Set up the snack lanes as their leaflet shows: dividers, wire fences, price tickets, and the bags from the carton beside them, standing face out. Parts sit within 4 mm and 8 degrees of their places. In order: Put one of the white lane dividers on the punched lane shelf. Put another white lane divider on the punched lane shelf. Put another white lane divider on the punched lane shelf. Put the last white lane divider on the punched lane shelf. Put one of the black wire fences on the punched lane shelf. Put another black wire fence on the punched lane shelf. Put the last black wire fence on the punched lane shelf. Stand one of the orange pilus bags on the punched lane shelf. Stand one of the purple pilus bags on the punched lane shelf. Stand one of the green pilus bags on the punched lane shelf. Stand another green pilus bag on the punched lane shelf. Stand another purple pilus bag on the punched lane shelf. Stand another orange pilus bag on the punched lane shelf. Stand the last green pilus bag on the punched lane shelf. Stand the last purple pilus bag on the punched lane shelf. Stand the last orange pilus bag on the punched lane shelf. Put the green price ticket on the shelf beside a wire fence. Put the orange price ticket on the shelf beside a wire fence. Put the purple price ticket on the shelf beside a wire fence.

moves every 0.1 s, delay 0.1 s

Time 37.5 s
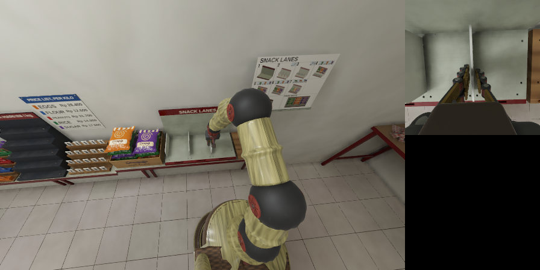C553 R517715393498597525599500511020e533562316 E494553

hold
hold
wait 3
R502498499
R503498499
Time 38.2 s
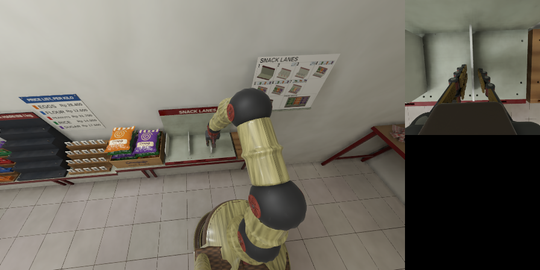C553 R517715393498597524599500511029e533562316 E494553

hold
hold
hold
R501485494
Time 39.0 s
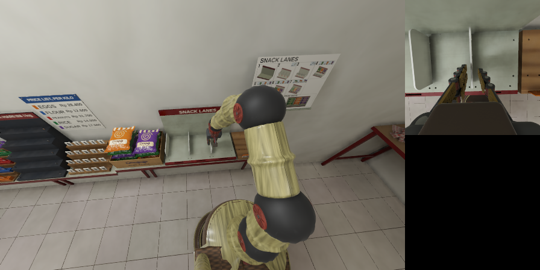C553 R519702388497597525599500511029e535555308 E494553

R545491500
R554499505500501500500
R555500505
R554499503
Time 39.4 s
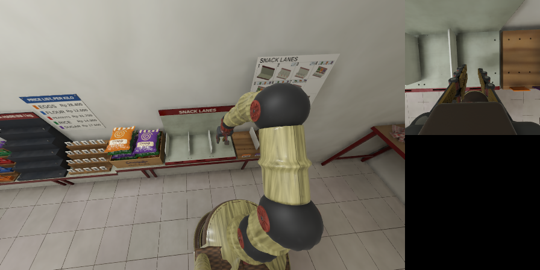C553 R538699389497597525599500510029e543551305 E494553

R553498502
R554499503
R554500503
R554500503
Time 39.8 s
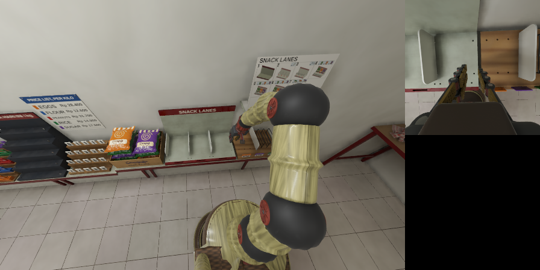C553 R560699391497597525599501511029e553552306 E494553

R554500503
R553500502
R552500503
R552499503
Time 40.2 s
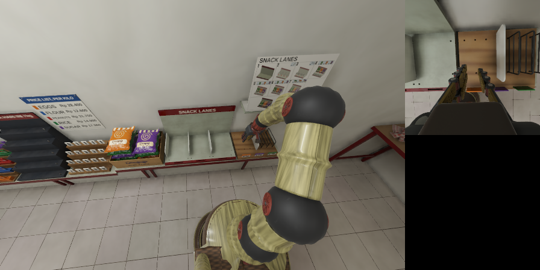C553 R583700392496597525599501511029e564554307 E494553

R550500502
R543499502
R532499501
R516498500
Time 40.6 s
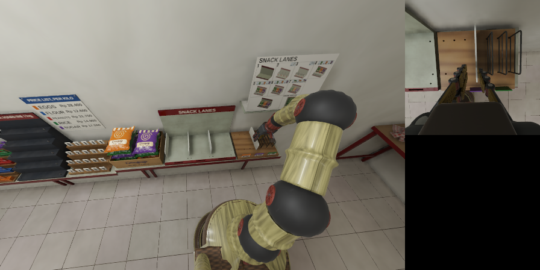C553 R603700394496597525599501511029e573558309 E494553

R504498500
hold
hold
hold
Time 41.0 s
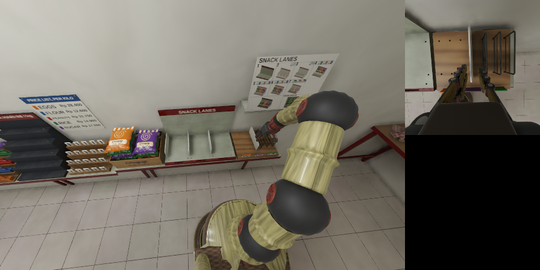C553 R606700394497597525599500510029e576559310 E494553

hold
R499498498
R498498498
hold
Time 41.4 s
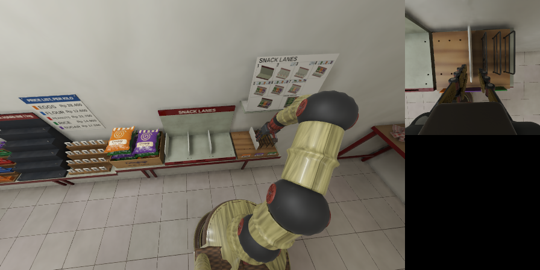C553 R606700394497597525599500510029e576559309 E494553

R498498499
hold
hold
R498507507501500500500
R497516514
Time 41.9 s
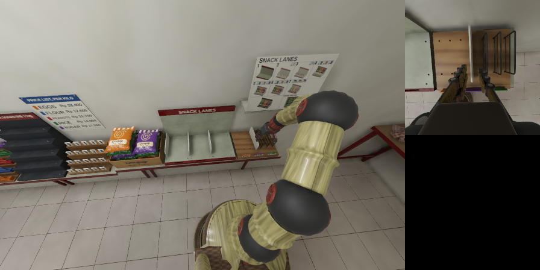C553 R605700394497597525599500510029e575559309 E494553

R497522514
R498521511
R498520506
R498517503
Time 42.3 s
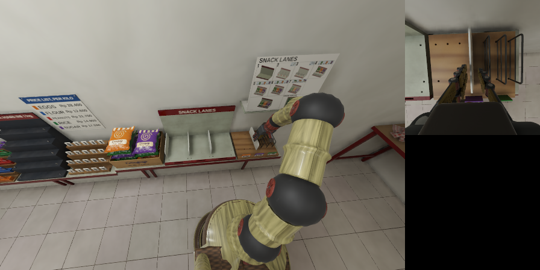C553 R605709400497597525599500510029e577566316 E494553

R498509501
R499502500
hold
R500498498500500500471
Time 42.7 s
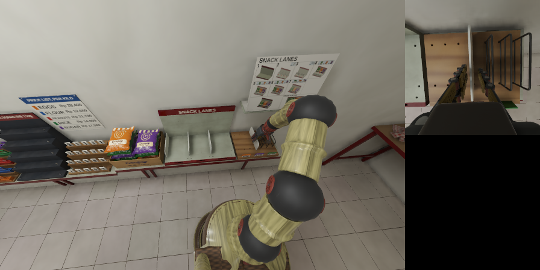C553 R604714401497597526599500510029e578569319 E494553

hold
R499498499
hold
hold
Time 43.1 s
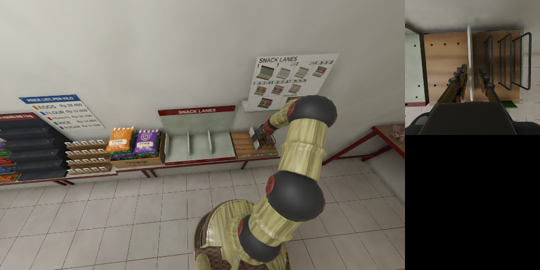C553 R604714401497597526599500510027e578569319 E494553

hold
hold
hold
hold
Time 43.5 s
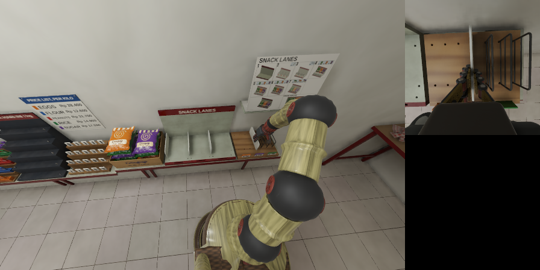C553 R604714401497597526599500510004e578569319 E494553

hold
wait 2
R499485499
R497473499
R486470497
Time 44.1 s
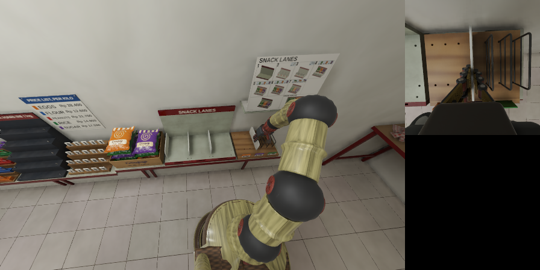C553 R604713401497597526599500510004e577568318 E494553

R471477495
R457486496
R448494496
R445499495
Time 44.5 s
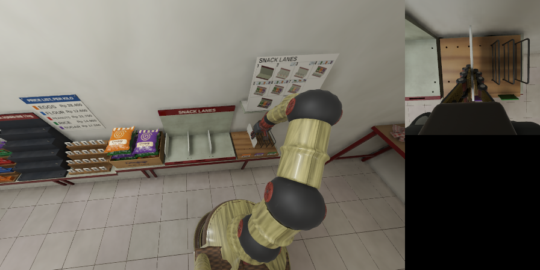C553 R593703401497597526599500510004e570561314 E494553

R445498494
R446497494
R448499494
R460506495
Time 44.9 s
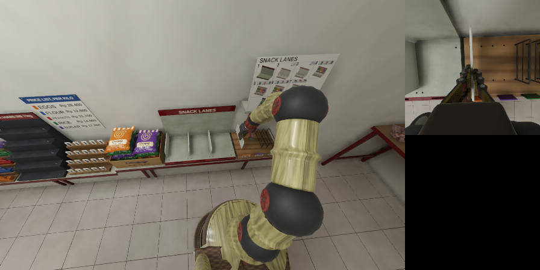C553 R570703398498597526599499510004e559557312 E494553

R474512496
R488510497
R498502499
hold
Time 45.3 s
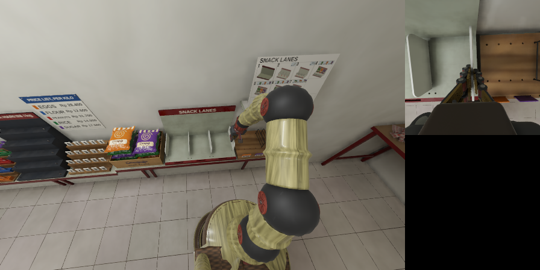C553 R558707397498597525599500510004e554558314 E494553

hold
hold
hold
R500500499
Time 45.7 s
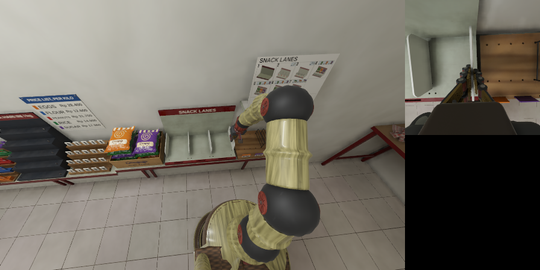C553 R558707397497597526599500510004e554558314 E494553

R500502499
R500503498
R501503498
R501503498
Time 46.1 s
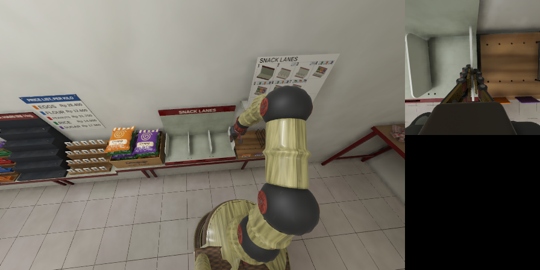C553 R558708397497597525599500510004e554559314 E494553

R500503499
R500503499
R500503499
R500503499
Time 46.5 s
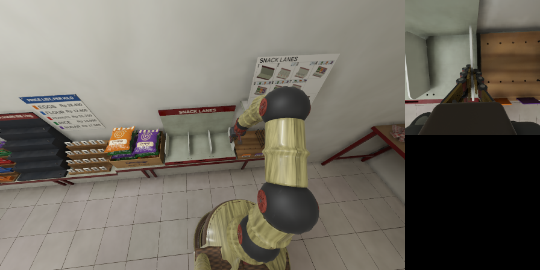C553 R558710397497597525599500510004e554560315 E494553

R501504499
R501504499
R501503499
R500503499
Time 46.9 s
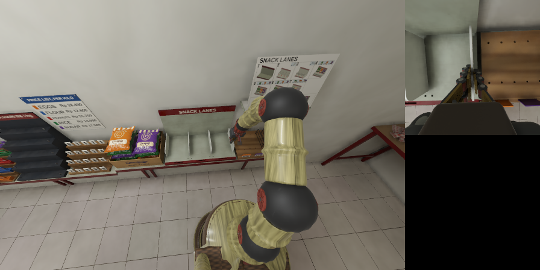C553 R558713397497597525599500510004e554561317 E494553

R500503499
hold
hold
R500499498500499501523
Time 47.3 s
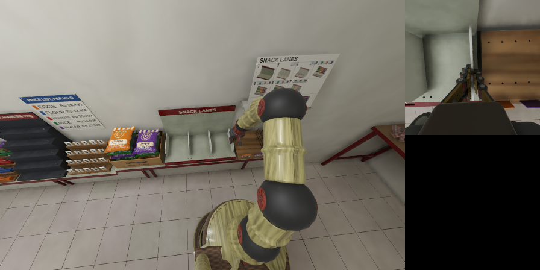C553 R558714397497597526599500510004e554562317 E494553

hold
R501499499500500500500
hold
hold
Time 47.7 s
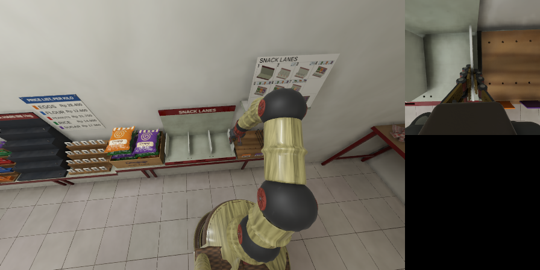C553 R558714397497597526599501511006e554563318 E494553

hold
hold
hold
hold
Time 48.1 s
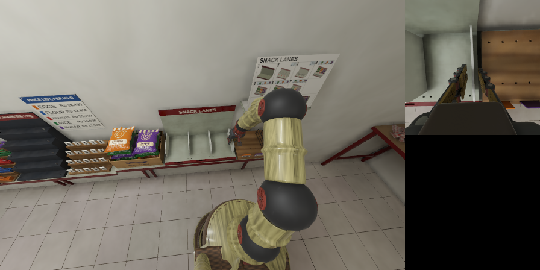C553 R558715397497597525599501511029e554563318 E494553

hold
R501486494
R501472489
R502463486
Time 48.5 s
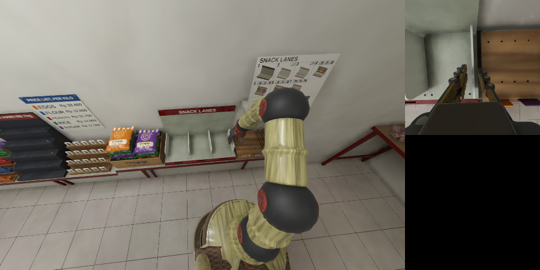C553 R558711395497597526599500511029e554561315 E494553

R506465485
R522477492
R539491501
R548501505
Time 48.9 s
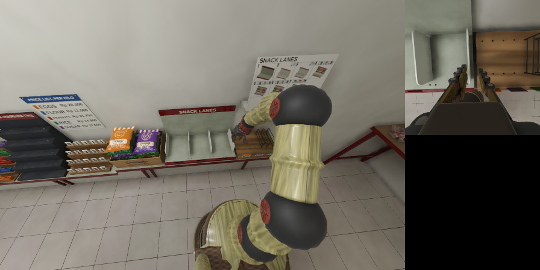C553 R562699392497596526599500511029e556553307 E494553

R551503506
R550504504
R549502504
R548503504500501499500
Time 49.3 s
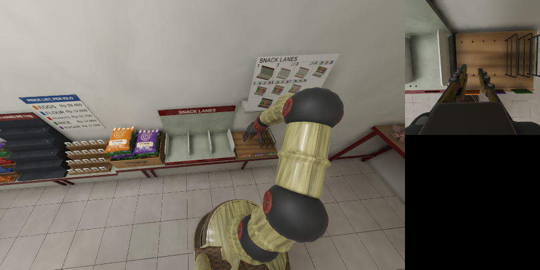C553 R585701394496597525599502511029e565556308 E494553

R548503505
R547503505
R545503505500500499500
R538502503
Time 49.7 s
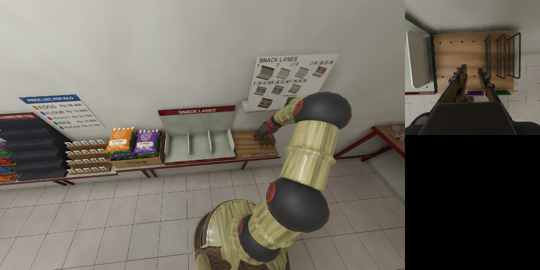C553 R606703397496597525599502510029e576561312 E494553

R528501502
R514499501
hold
hold
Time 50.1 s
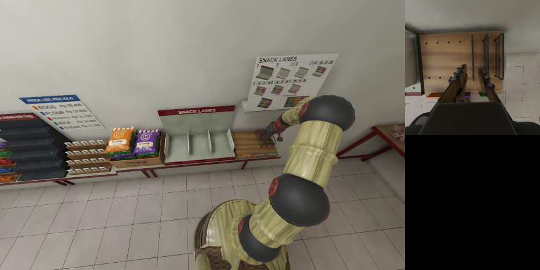C553 R616704398496597525599501511029e582565314 E494553

hold
R500498499
R499503504
R497512513500501499500
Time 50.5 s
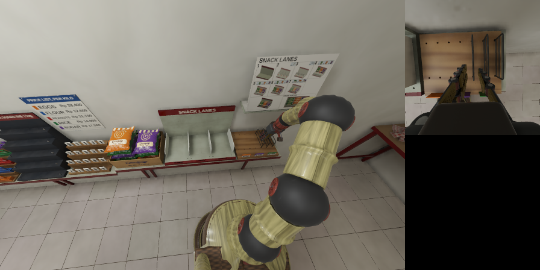C553 R616704399497597525599501511029e582565314 E494553

R496520517
R497524513
R498524508
R498523505
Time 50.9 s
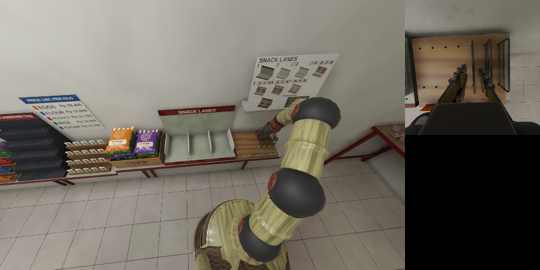C553 R615714405497597524600500510029e583572320 E494553

R499516503
R499506501
hold
hold
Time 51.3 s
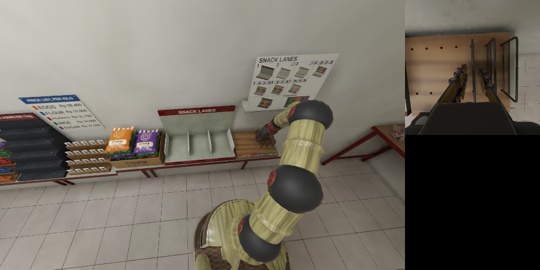C553 R615720407498597525600500510029e584577324 E494553

R499498498501500500471
hold
hold
hold
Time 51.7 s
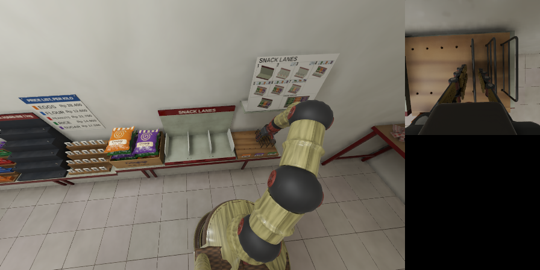C553 R615720406497597526600500510029e584577324 E494553

hold
hold
R499498499
hold
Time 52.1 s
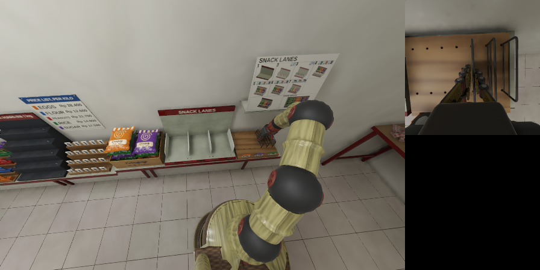C553 R615720406497597526600500510004e584577324 E494553

hold
hold
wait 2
R499485499
R499472497500499500500
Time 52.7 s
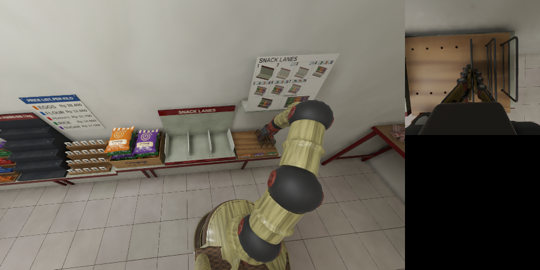C553 R615720407497597526600500510002e584577324 E494553

R498462489500497500500
R496462478499494500500
R494462468500491500500
R493464460500489500500
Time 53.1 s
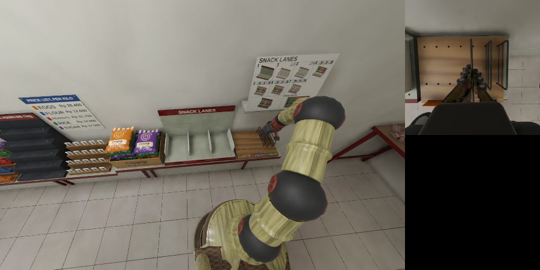C553 R614707402497597526599500515002e582567316 E494553

R489465457499487500500
R483469459498486500500
R470478467499485500500
R456488475499484501500
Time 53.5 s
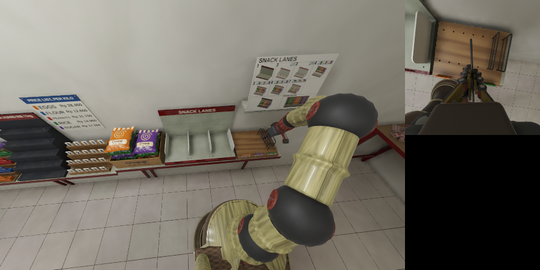C553 R611694388493596525595499530002e576554301 E494553

R448497483499484500500
R445501487499485500500
R445502488499486501500
R445502488500486501500
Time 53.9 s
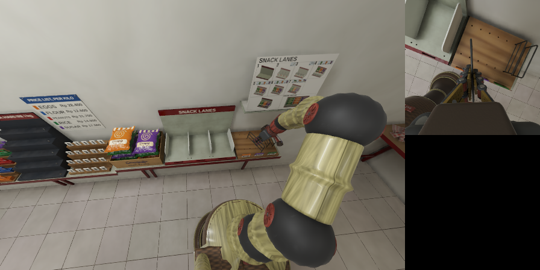C553 R593690378488597522586498551002e567549294 E494553

R445502488500486501500
R445501488500486501500
R446502488500485501500
R446502488500485501500
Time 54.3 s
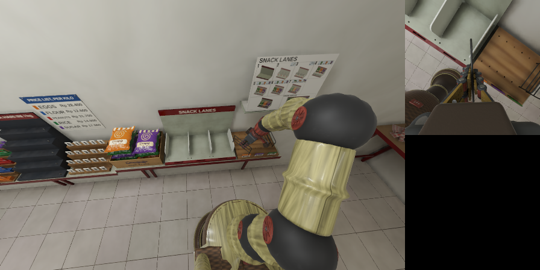C553 R566691373484597519572499569002e559547291 E494553

R445502488499486502500
R445501489499486502500
R446502488500486501500
R446502488500486501500
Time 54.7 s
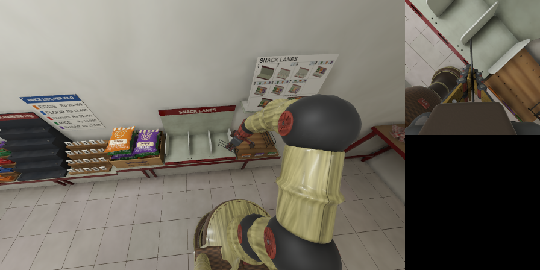C553 R543693368480597514555499583002e551547290 E494553

R446502488500485501500
R446502489500485502500
R447502489500486502500
R447502488500486502500
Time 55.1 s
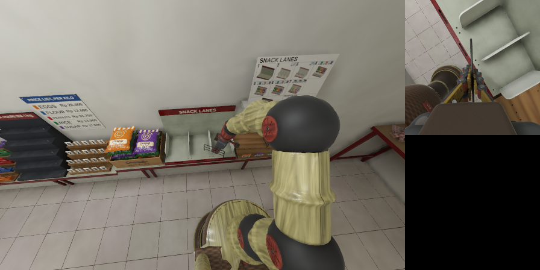C553 R520694364478597509536499593002e544547289 E494553

R447502488500486501500
R447501488500486501500
R446501489500486502500
R447502489499486502500
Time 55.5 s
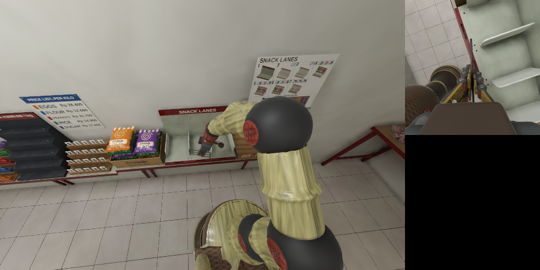C553 R497696359477597505516499599002e535549291 E494553

R449504490499486501500
R451506493500487501500
R457512500500491502500
R465517506500494502500
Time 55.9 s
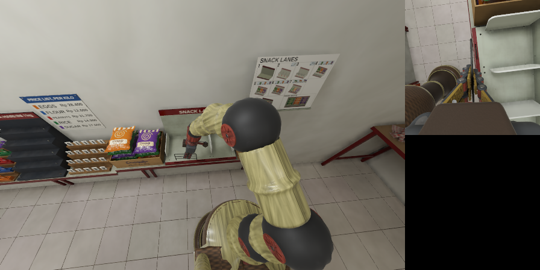C553 R477697355476597499498500600002e525552294 E494553

R475521511
R482522514
R486522514
R488519513
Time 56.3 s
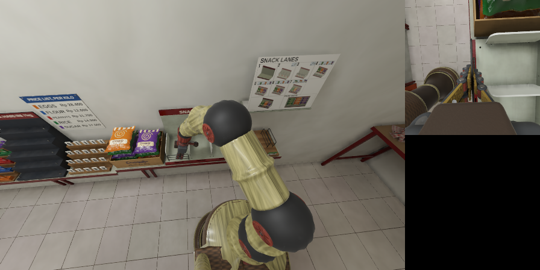C553 R463707359475597497490501600002e516560303 E494553

R493511507
hold
hold
R502497499
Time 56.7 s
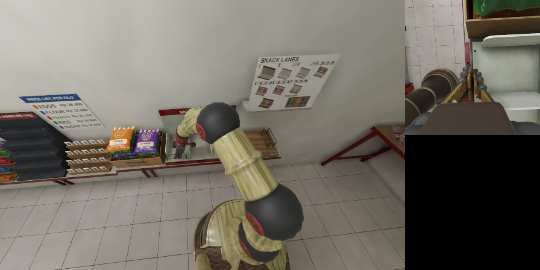C553 R459713363475597497490500600002e513565307 E494553

R501498500500499500500
R501499500
R501499500
R503499502
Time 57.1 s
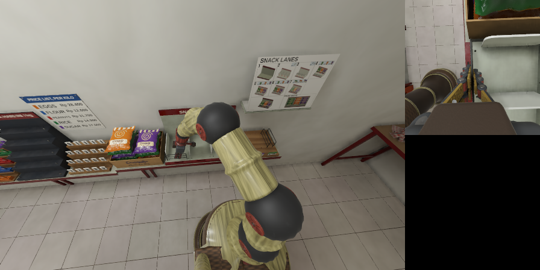C553 R459713363475597497489500599002e513565307 E494553

R504499503
R504500503
R504500503
R503500503
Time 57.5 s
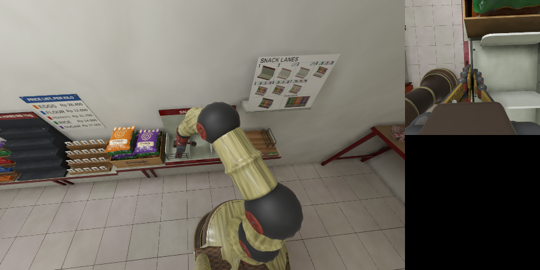C553 R460713364475597497489500599002e513566308 E494553

R503501503499500500500
R504501503
R503501502
R502502501
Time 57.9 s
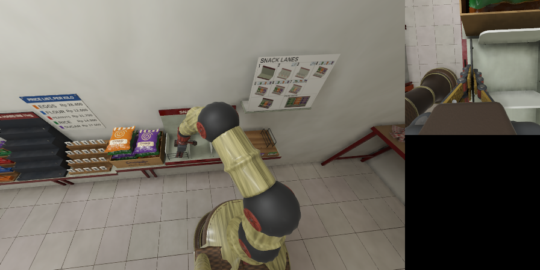C553 R461715366475597496489501599002e513567310 E494553

R501503499
R501503499
R501503499
R501504499
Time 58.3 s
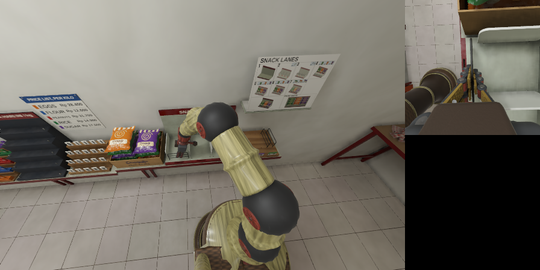C553 R461716366475597496489501599002e513569311 E494553

R501504499
R501503499
R501503499
R501503499
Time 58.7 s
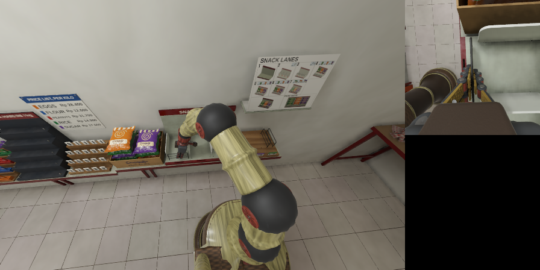C553 R461719367475597496489501599002e512570312 E494553

R501502499
R501499499
R501497499501500500523
Re497500506
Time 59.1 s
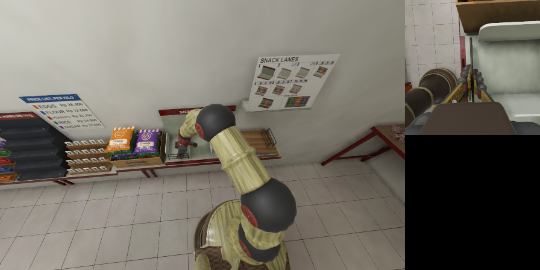C553 R461720366475597496489501599002e512571312 E494553

hold
hold
hold
hold
